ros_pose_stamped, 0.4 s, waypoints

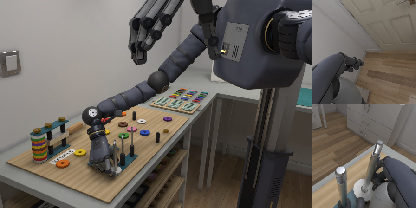R 502 -34 864, -44 14 -89, 31 95 0, 25, tips 17 19 107, 17 73 107, 6 45 64, -10 42 57, -21 41 52. L 479 414 1362, 0 0 -100, -100 0 0, 96, tips 15 12 123, 21 -106 124, 4 -106 125, -13 -107 122, -28 -104 102. Camera 623 767 1423, -29 -89 -35, -96 29 4
right_pose: {position: {x: 0.5016, y: -0.0335, z: 0.8639}, orientation: {x: -0.151, y: -0.959, z: -0.038, w: 0.236}}
right_gripper: {position: 0.0246}
right_thumb: {thumb_x: 0.0174, thumb_y: 0.0193, thumb_z: 0.1068}
right_index: {index_x: 0.0166, index_y: 0.0732, index_z: 0.1069}
right_middle: {middle_x: 0.0062, middle_y: 0.0447, middle_z: 0.0642}
right_ring: {ring_x: -0.0099, ring_y: 0.0420, ring_z: 0.0572}
right_little: {little_x: -0.0214, little_y: 0.0411, little_z: 0.0520}
left_pose: {position: {x: 0.4793, y: 0.4142, z: 1.3620}, orientation: {x: 0.707, y: -0.707, z: 0.000, w: 0.000}}
left_gripper: {position: 0.0960}
left_thumb: {thumb_x: 0.0151, thumb_y: 0.0120, thumb_z: 0.1231}
left_index: {index_x: 0.0211, index_y: -0.1057, index_z: 0.1242}
left_middle: {middle_x: 0.0040, middle_y: -0.1062, middle_z: 0.1253}
left_ring: {ring_x: -0.0125, ring_y: -0.1069, ring_z: 0.1215}
left_little: {little_x: -0.0281, little_y: -0.1044, little_z: 0.1022}

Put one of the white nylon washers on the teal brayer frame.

right_pose: {position: {x: 0.5011, y: -0.0342, z: 0.8619}, orientation: {x: -0.151, y: -0.959, z: -0.036, w: 0.237}}
right_gripper: {position: 0.0341}
right_thumb: {thumb_x: 0.0157, thumb_y: 0.0124, thumb_z: 0.1108}
right_index: {index_x: 0.0156, index_y: 0.0802, index_z: 0.1110}
right_middle: {middle_x: 0.0062, middle_y: 0.0437, middle_z: 0.0689}
right_ring: {ring_x: -0.0099, ring_y: 0.0415, ring_z: 0.0600}
right_little: {little_x: -0.0209, little_y: 0.0397, little_z: 0.0545}
left_pose: {position: {x: 0.4799, y: 0.4143, z: 1.3619}, orientation: {x: 0.707, y: -0.707, z: 0.000, w: 0.000}}
